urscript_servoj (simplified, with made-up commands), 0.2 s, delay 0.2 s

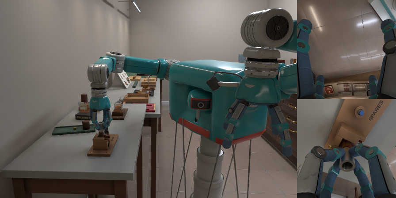R joints 97 35 -80 80 100 -87 -69, 507 -87 103, 0 -1 -100, -67 74 -1, 15, tips 0 -13 121, 14 0 121, 0 15 121, -14 0 121. L joints 137 106 -118 105 -68 101 -69, 350 492 246, 0 0 -100, 0 -100 0, 126, tips 0 73 123, 73 0 123, 0 -73 123, -73 0 123. Torso joints 421. Base. Camera 757 801 441, -45 -86 -24, -89 46 0
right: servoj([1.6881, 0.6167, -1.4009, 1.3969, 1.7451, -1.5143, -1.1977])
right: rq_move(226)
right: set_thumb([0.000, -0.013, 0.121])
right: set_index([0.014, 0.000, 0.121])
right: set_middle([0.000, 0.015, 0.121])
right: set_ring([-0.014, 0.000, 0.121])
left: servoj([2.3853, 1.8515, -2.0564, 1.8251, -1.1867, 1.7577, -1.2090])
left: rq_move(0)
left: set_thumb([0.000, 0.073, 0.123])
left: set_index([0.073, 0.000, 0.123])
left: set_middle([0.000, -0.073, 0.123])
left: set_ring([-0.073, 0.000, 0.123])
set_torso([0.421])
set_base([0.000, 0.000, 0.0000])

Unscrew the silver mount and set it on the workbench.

right: servoj([1.6547, 0.6110, -1.3499, 1.3965, 1.7102, -1.5477, -2.0866])
right: rq_move(255)
right: set_thumb([0.000, 0.020, 0.090])
right: set_index([-0.029, 0.000, 0.071])
right: set_middle([0.000, -0.029, 0.071])
right: set_ring([0.029, 0.000, 0.071])
left: servoj([2.3842, 1.8517, -2.0574, 1.8270, -1.1874, 1.7556, -1.2083])
set_torso([0.422])
set_base([0.000, 0.000, -0.0004])
